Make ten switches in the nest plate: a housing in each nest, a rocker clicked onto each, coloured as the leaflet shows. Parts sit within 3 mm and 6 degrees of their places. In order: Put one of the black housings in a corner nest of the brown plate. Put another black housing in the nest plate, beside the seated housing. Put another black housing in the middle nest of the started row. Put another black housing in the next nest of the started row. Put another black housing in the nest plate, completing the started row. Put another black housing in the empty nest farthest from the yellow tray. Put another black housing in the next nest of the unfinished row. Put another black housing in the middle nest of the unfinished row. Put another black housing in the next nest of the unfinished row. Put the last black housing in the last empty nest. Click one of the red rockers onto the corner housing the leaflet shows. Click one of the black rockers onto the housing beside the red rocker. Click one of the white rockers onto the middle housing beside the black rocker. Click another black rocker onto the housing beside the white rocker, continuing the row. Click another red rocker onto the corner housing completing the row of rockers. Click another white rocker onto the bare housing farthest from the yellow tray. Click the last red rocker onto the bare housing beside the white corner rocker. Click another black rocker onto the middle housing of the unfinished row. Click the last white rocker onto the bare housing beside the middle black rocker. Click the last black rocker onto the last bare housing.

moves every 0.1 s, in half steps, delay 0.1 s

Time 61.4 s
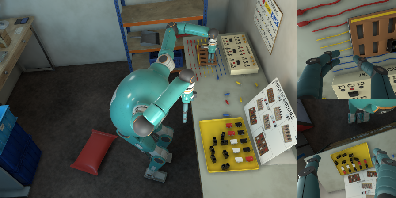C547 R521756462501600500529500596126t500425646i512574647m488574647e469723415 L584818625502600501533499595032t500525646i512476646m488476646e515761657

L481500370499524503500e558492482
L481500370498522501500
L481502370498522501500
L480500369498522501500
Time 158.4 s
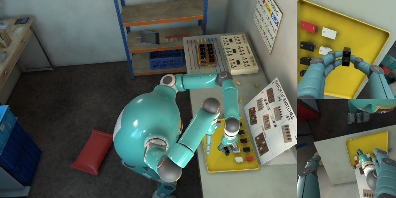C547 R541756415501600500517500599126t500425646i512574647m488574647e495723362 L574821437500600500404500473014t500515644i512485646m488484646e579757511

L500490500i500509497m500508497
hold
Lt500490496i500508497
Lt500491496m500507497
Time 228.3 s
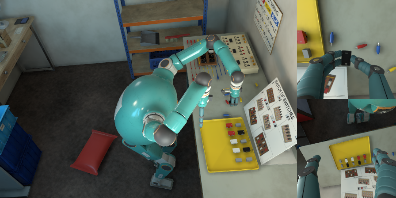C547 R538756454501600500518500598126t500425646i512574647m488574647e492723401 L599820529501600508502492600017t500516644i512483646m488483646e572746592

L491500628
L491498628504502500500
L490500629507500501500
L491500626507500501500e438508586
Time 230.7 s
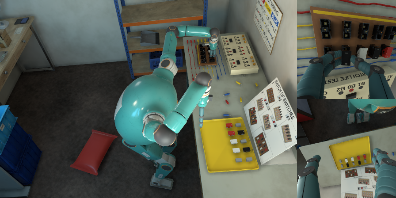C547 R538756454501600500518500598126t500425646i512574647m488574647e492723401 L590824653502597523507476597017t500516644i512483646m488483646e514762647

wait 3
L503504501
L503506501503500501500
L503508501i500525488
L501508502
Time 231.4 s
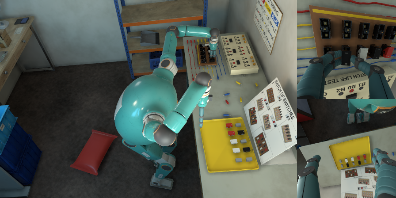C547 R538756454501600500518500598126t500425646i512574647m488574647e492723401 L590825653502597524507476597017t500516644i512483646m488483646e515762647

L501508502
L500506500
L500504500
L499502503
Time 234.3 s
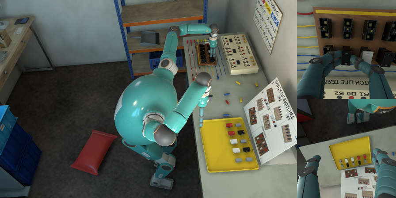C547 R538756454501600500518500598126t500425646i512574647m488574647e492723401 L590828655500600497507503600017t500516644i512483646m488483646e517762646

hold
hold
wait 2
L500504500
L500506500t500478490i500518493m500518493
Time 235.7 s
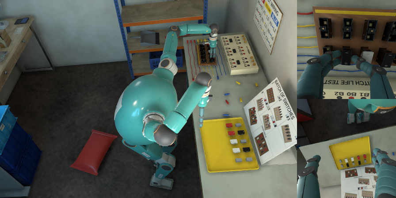C547 R538756454501600500518500598126t500425646i512574647m488574647e492723401 L590828655500600497507503600029t500523645i512477646m488476647e517762646

L500492500
L500480500
L500462496500502500500t500501500
L502452486500508500500
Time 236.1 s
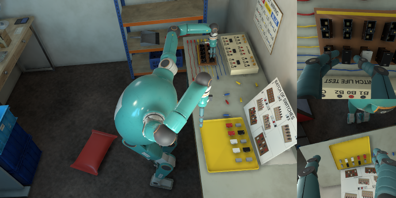C547 R538756454501600500518500598126t500425646i512574647m488574647e492723401 L590825655500600497507503600035t500526646i512474647m488474647e516762646

L502464461500522500500e498506501
L501480432500536500500
L501492401501552497500
L500498381501562497500
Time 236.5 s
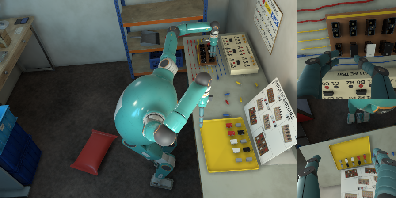C547 R538757454500600500518500598126t500425646i512574647m488574647e492723401 L590819647500600497522503597036t500527645i512474647m488474647e516763646

L500500372499568498500
L500500369500568500500
L500502369500568500500
L500502369499568498500
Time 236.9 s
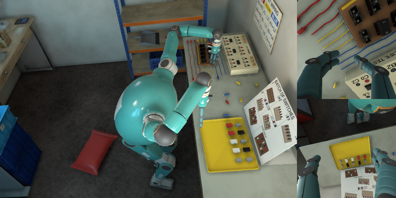C547 R538756454501600500518500598126t500425646i512574647m488574647e492723401 L590818620500600498565501576036t500527645i512474647m488474647e520760645

L500500369499568498500
L499500370499568498500
L500500369498568501500e575470457
L500500369498568501500e578462446
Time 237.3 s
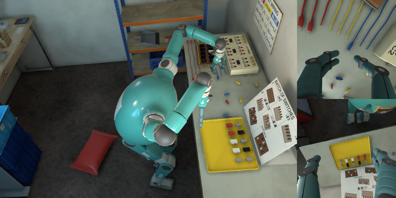C547 R538756454501600500518500598126t500425646i512574647m488574647e492723401 L590819589500600499596500528036t500527645i512474647m488474647e537754637

L500498369499568498500e579460435
L500500369499568498500
L501500371499568498500
L499500370499568498500
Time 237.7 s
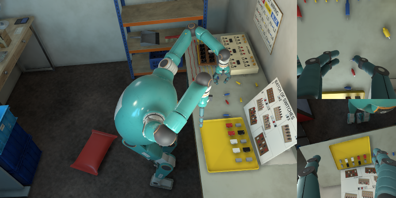C547 R538757454500600500518500598126t500425646i512574647m488574647e492723401 L591819564500600499599500483036t500527645i512474647m488474647e550748626

L499500370499568498500e571480401
L500500369500568500500e563484396
L500500369500568500500e556490390
L500502372500568500500e549502389
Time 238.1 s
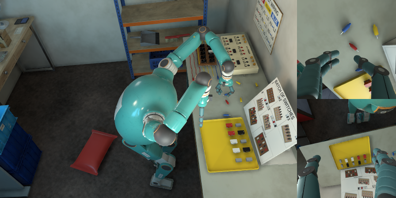C547 R538756454501600500518500598126t500425646i512574647m488574647e492723401 L591818536500600500578500437036t500527645i512474647m488474647e566744605

L499500370497568499500e541508387
L500502372497568499500e532512387
L501500376499566498500
L500502386499560498500
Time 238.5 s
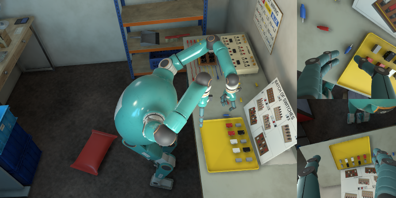C547 R538756454501600500518500598126t500425646i512574647m488574647e492723401 L591819508500600500537500407036t500527645i512474647m488474647e575745580

L498512413499546498500
L500520444500530500500
L502530472498516501500
L500534491
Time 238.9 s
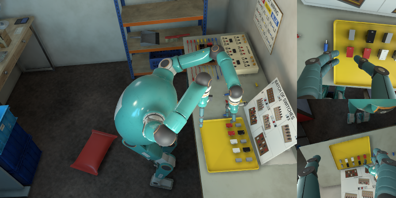C547 R538756454501600500518500598126t500425646i512574647m488574647e492723401 L591821489500600501503501400036t500527645i512474647m488474647e577750561

L500526500
L500514500
hold
hold
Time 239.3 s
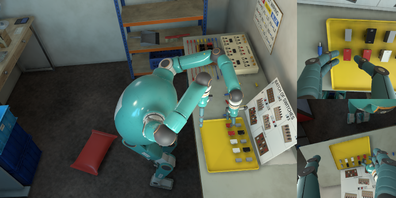C547 R538756454501600500518500598126t500425646i512574647m488574647e492723401 L591826488500600500500500400036t500527645i512474647m488474647e578753560

hold
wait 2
L497502499
L496504497
L496508497
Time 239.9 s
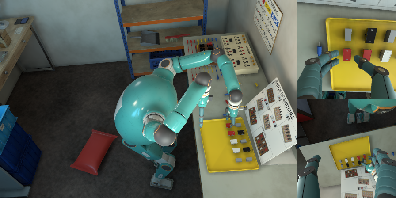C547 R538756454501600500518500598126t500425646i512574647m488574647e492723401 L590827488500600500500500400036t500527645i512474647m488474647e578753560

L496510497
L496516497
L497522499501500497500
L498522501
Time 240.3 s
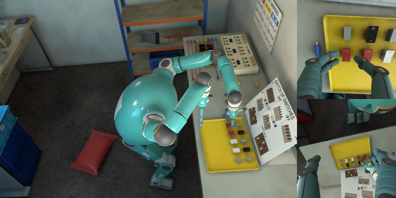C547 R538756454501600500518500598126t500425646i512574647m488574647e492723401 L590830487500600500500500400036t500527645i512474647m488474647e579754559

L500518500t500496500i500505499m500504500
L500514500t500495500i500506499m500505500
L500510500m500505500
Lt500496500i500505500m500505500
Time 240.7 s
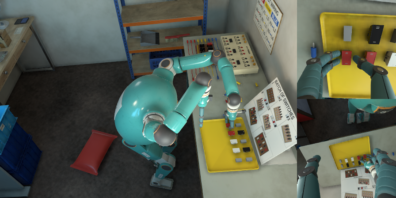C547 R538756454501600500518500598126t500425646i512574647m488574647e492723401 L589833487501600500500500400029t500523645i512478646m488477647e579756558

L500502500i500502500m500502500
Lt500488496i500509497m500510497
Lt500496499i500503499m500503499
L500498500t500490496i500508497m500509497
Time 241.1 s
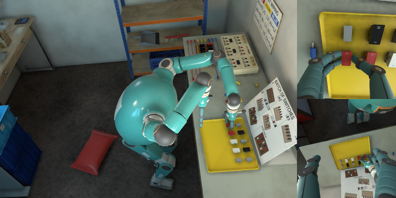C547 R538756454501600500518500598126t500425646i512574647m488574647e492723401 L589834487501600500500500400020t500519645i512482646m488482646e579756558

L500492500t500484494i500513496m500513496
L500482500t500483493m500514495
L500470500e493476504
L500460500t500485494i500512496m500512496
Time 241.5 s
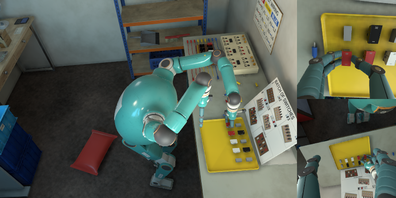C547 R538756454501600500518500598126t500425646i512574647m488574647e492723401 L589831487501600500500500400018t500518644i512483646m488483646e579756559

L500454500t500487495i500511496m500511496
L500454500t500488496i500510497m500510497
L500464500t500489496i500509497
L502478499m500509497
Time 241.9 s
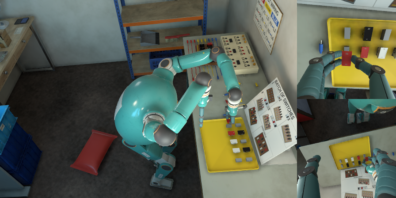C547 R538756454501600500518500598126t500425646i512574647m488574647e492723401 L589822487501600500500500400018t500518645i512483646m488483646e577750559

L502488499t500490496i500508497
L500496500i500508498m500508498
Lt500491497i500507498
Lm500507498
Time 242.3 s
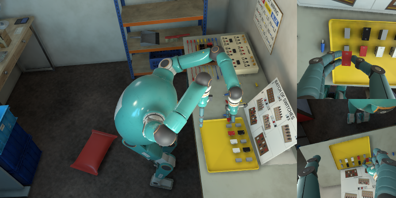C547 R538756454501600500518500598126t500425646i512574647m488574647e492723401 L589820487501600500500500400019t500518645i512483646m488483646e577749559

Lt500488496i500510497m500510497
L501500506t500479490i500517493m500517493
L500500518t500472485i500522490m500523490
L500500547503500501500i500522490
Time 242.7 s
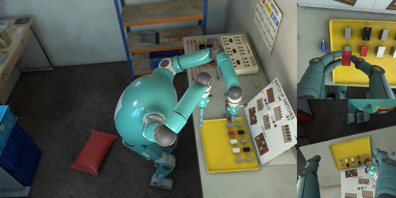C547 R538756454501600500518500598126t500425646i512574647m488574647e492723401 L590820488501600500500500400018t500518644i512483646m488483646e577749560

L500500579504500500500t500472485i500523490m500524489
L500500606506502499500
L500500619507502501500e488488599
L499500626509502500500e480488600
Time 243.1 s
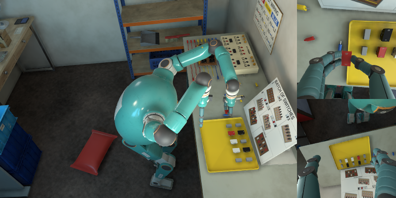C547 R538756454501600500518500598126t500425646i512574647m488574647e492723401 L589820510501600504499504400017t500517644i512483646m488483646e576747579

L500500628509502500500e472490602
L499500629509502500500
L499498626509502500500
L500502628510502502500
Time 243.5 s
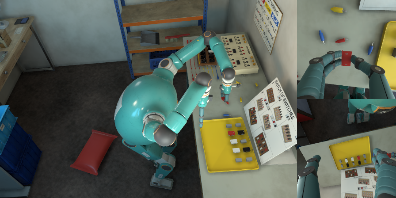C547 R538756454501600500518500598126t500425646i512574647m488574647e492723401 L589819534502600509498509400017t500517644i512483646m488483646e571746596

L500502628509502500500
L500500628509502500500e440510589
L499498626509502500500e436510580
L499498626509502500500e431516576
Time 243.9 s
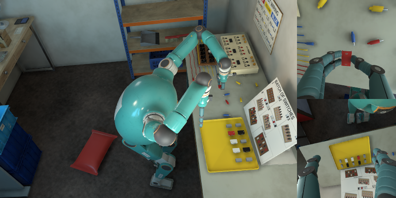C547 R538756454501600500518500598126t500425646i512574647m488574647e492723401 L589820562502599515497515401017t500517644i512483646m488483646e559748617

L499500626509502500500e428520570
L499500626509502500500
L500500628509502500500
L500502628509502500500
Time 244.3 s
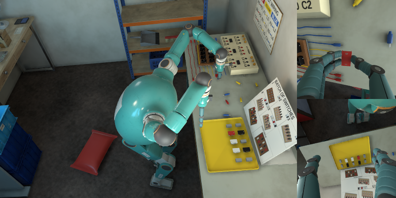C547 R538756454501600500518500598126t500425646i512574647m488574647e492723401 L589820592502598521495521402017t500517644i512483646m488483646e539754636

L500500628509502500500
L499500626509502500500
L499500626509502500500
L499500624509502500500
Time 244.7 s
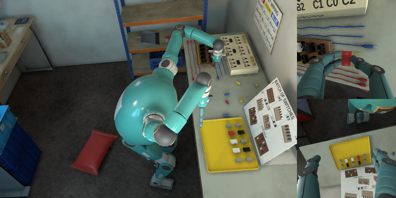C547 R538756454501600500518500598126t500425646i512574647m488574647e492723401 L589820617502597526494526404017t500517644i512483646m488483646e528758642

L499500613508500498500e455518517
L499502586506500499500e465512511
L500504556504502500500e480506506
L499514530
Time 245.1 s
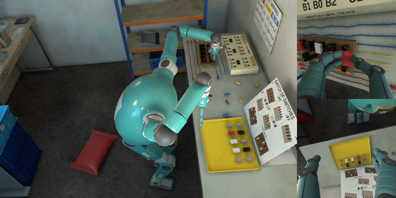C547 R538757454501600500518500598126t500425646i512574647m488574647e492723401 L589820638503595530493530405017t500517644i512483646m488483646e518761646

L500520509502500499500
L501518502
L502512499
L500506500
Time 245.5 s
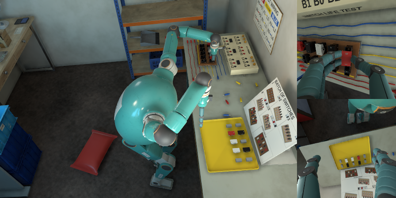C547 R538756454501600500518500598126t500425646i512574647m488574647e492723401 L589823641503595531493531405017t500517644i512483646m488483646e517761646

hold
hold
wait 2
L501504497502498499500t500473487i500524490
L501506497
